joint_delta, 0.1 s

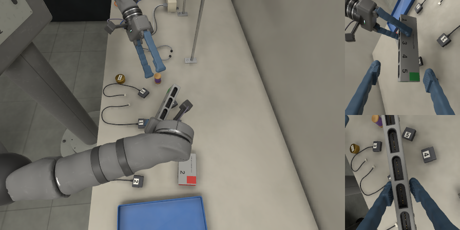R joints 70 25 -66 64 -119 116 -83, 582 -100 917, -31 45 -84, 93 -7 -37, 29. L joints 53 50 -60 130 -151 65 -66, 523 53 1008, 56 -60 -57, -52 28 -81, 88. Camera 679 -343 1499, -9 45 -89, 96 27 4

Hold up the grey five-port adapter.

R495529486559479461450471 L501501500500503500498500
